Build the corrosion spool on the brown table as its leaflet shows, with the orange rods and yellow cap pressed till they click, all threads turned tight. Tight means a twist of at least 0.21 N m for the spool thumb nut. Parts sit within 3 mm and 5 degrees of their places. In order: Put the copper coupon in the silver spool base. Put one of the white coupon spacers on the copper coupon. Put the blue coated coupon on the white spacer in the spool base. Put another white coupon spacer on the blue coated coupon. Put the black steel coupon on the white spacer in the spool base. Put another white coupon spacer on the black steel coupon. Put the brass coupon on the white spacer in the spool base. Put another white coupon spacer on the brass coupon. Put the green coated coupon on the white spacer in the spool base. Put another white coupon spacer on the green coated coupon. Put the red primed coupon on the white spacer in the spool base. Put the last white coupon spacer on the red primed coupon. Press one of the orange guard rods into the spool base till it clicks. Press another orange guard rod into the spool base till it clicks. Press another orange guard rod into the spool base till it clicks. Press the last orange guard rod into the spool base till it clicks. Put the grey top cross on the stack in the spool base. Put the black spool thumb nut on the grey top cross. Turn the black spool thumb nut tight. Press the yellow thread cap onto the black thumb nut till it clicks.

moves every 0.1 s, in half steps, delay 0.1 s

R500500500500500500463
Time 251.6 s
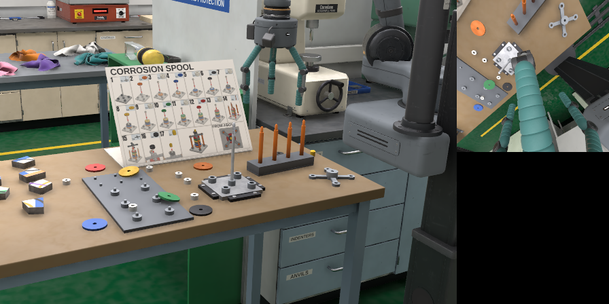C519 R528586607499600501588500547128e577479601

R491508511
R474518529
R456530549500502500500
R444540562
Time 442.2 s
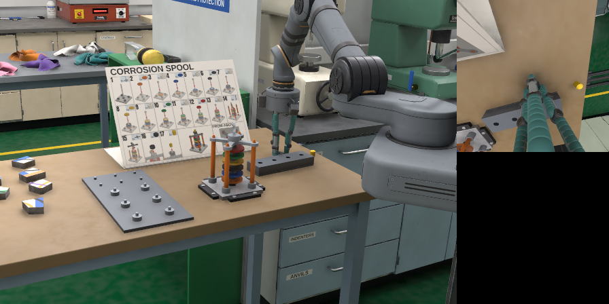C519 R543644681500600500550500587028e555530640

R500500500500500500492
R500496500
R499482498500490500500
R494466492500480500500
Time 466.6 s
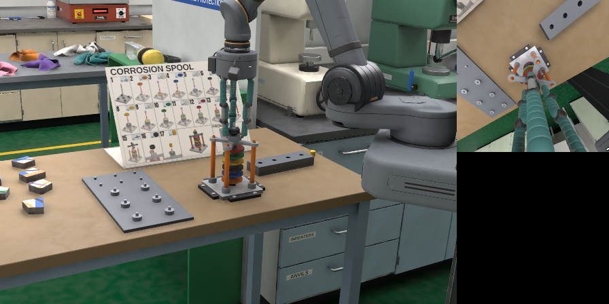C519 R506607617500600500572500569040e543502583

R500500500500396500500
R501500502498396501500
R500500500498394501500
R500500500498394501500
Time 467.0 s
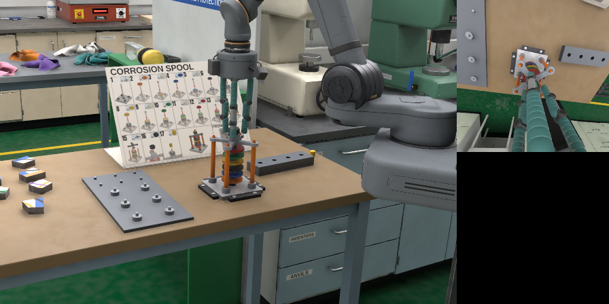C519 R507607617500600500492500600040e544500585

R500500500500396500500e501500504
R500500500500396500500
R499500498498394501500
R501500502498394501500
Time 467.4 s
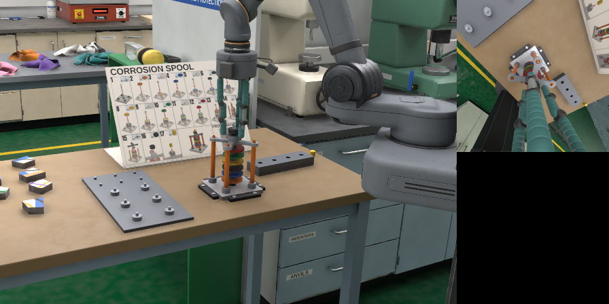C519 R506607616500600500424500565040e545500587

R501500502500396500500
R500500500500396500500
R499500498498398501500
R500500500498418501500
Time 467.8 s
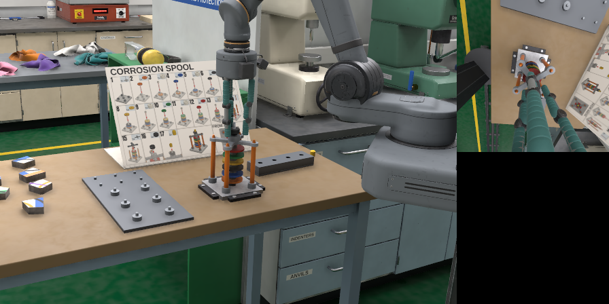C519 R506607616500600500400500493040e546500590

R501500502500444503500
R500500500500472500500
R500500500500490500500
hold
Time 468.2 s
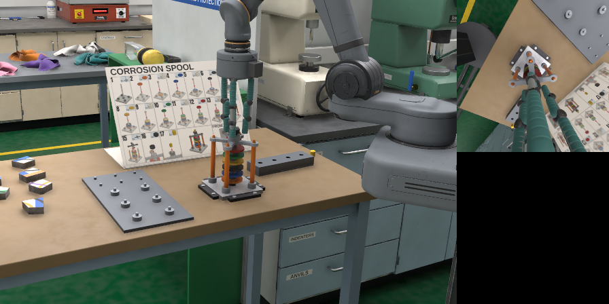C519 R507607617500600500405500467040e547500590

hold
R502500499500518500481
R500500500500538500500
R500500500500566500500
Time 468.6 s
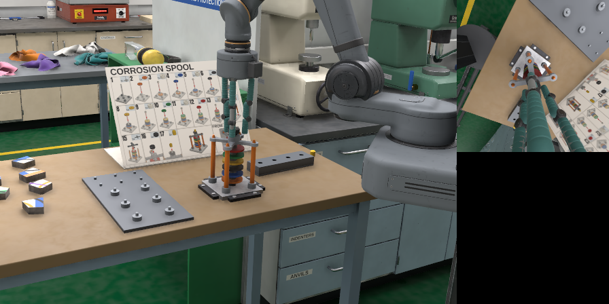C519 R507607617500600500403500475035e547500590

R500500500500590500500
R498500501500602497500
R498500501500604497500
R500500503502606499500
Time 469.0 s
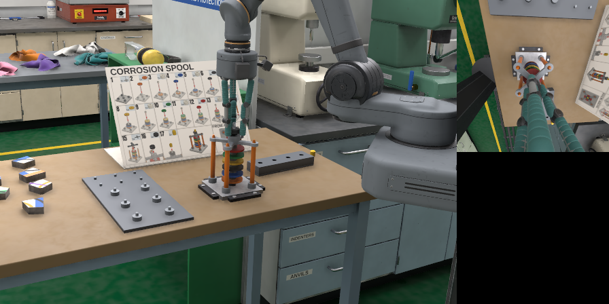C519 R507607616500600500408501540027e546500589

R500500503502606499500e493504483
R500500503502606499500
R500500503502606499500
R501500504502604499500
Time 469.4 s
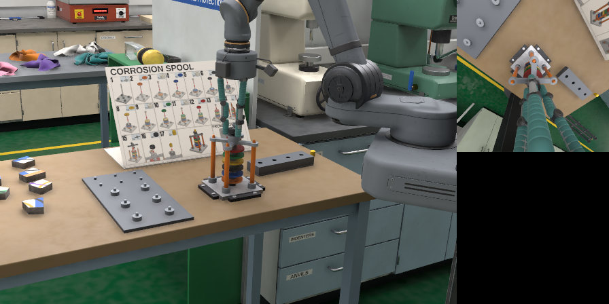C519 R506607616500600500473500596027e544501585

R501500504502604499500
R502500503500606497500
R502500503500606497500
R502500503500606497500
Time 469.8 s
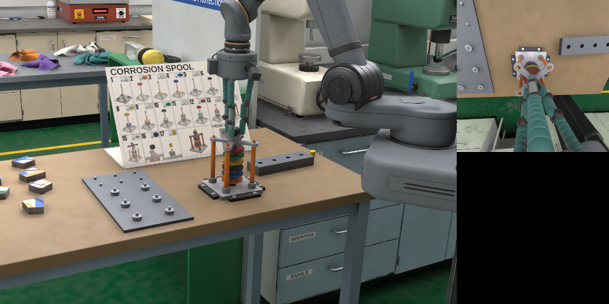C519 R506607616499600500549501587027e543501584

R502500503500606497500
R502500503500606497500
R504500502500606497500
R504500502500604497500
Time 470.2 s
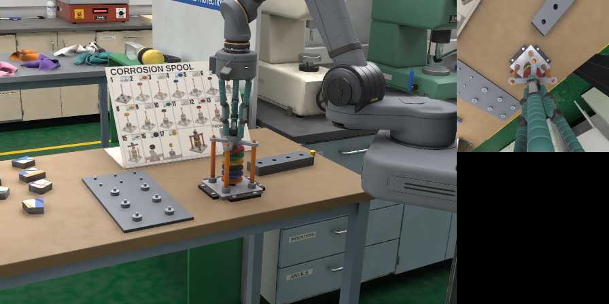C519 R506607616499600500593501536027e543502582

R504500502499604498500
R504500502499606498500
R504500502499606498500
R503500500499606498500
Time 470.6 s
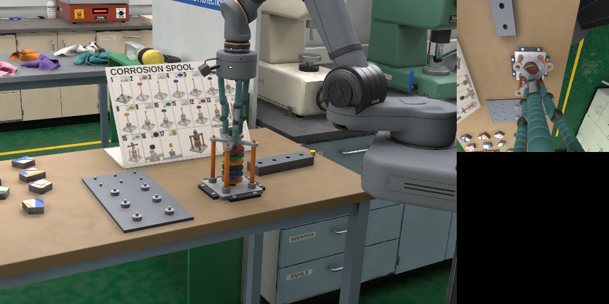C519 R506607617499600500588501452027e542503581

R503500500499606498500
R503500500499606498500
R503500500499604498500
R503500500499604498500
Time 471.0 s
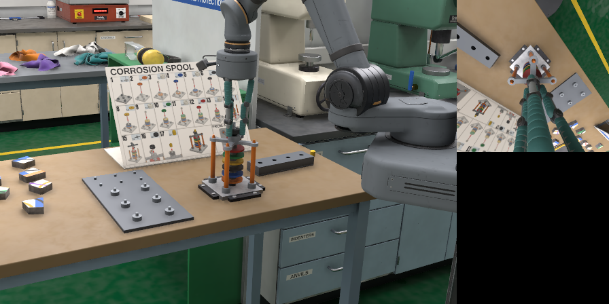C519 R506607617499600500537501407027e542504580

R502500499499606498500
R502500499499606498500
R502500499499602498500
R502500499498582497500
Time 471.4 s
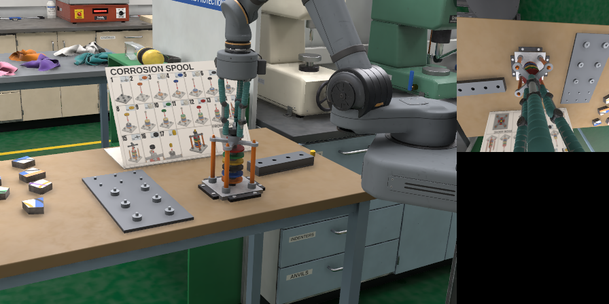C519 R506607617499600501461500408027e542505578

R500500500498556497500
R500500500499530498500
hold
hold
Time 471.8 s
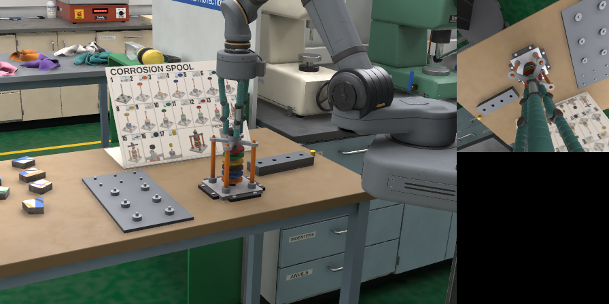C519 R507607617500600500431500428027e541506578

hold
R500500500500484500513
R500500500500464500500
R500500500500434500500
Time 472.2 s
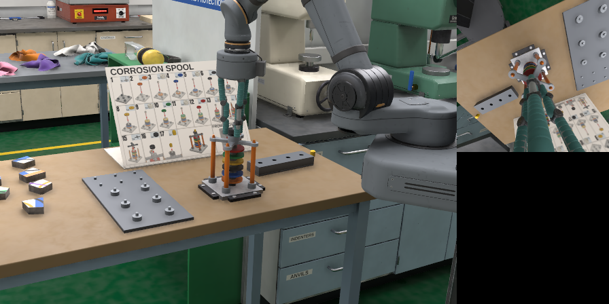C519 R507607617500600500437500422029e542506578

R500500500500408500500
R500500500498396501500
R500500500498394501500e500500503
R500500500500394500500
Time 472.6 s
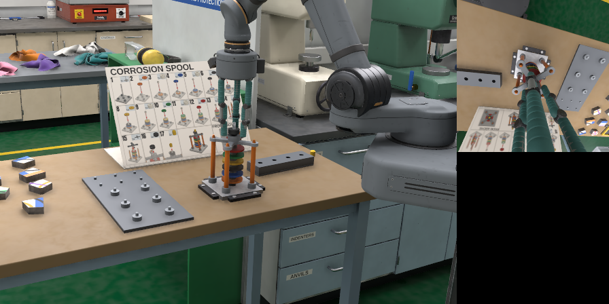C519 R507607617500600500508500400040e542505579

R500500497501394502500
R500500500500394503500
R501500502498394501500
R500500503500394500500
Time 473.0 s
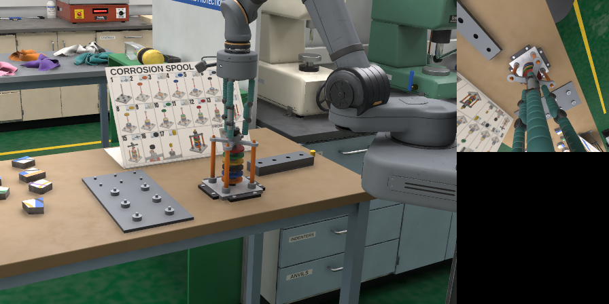C519 R507607617500600500570500429040e542504580

R500502500500394500500
R499500498498394501500
R500500500498394501500
R501500502500394503500
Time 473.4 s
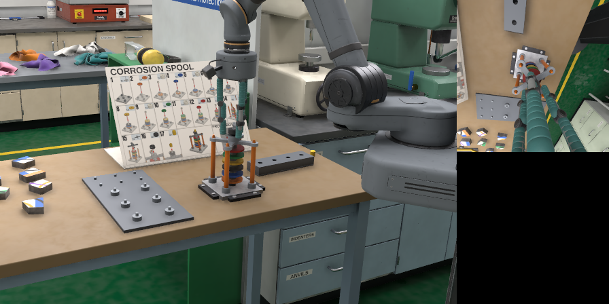C519 R506608617500600500600500510040e542503582

R500500500501394502500
R500500500500394500500
R500500500500394500500
R501500502498394501500
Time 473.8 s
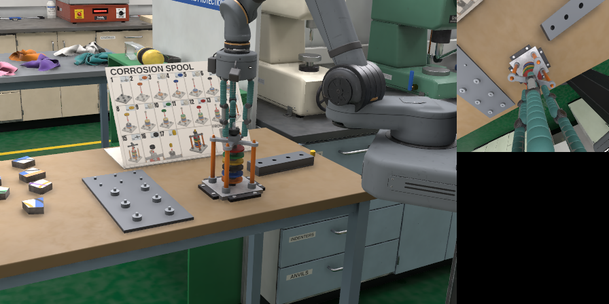C519 R506608617500600501563499578040e543502583

R502500499498394501500
R502500499498394501500
R500500500500396500500
R500500500500394500500
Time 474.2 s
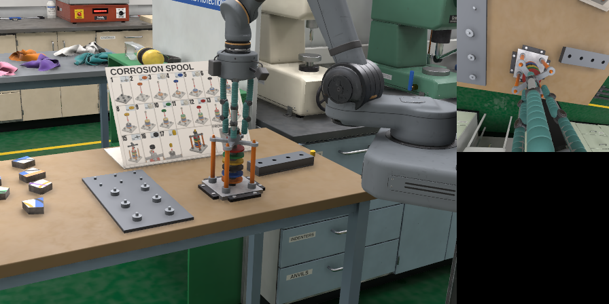C519 R507608617500600500499500600040e544501585

R500500500498394501500
R500500500498394501500
R500500500500394500500e501500504
R500500500500394500500
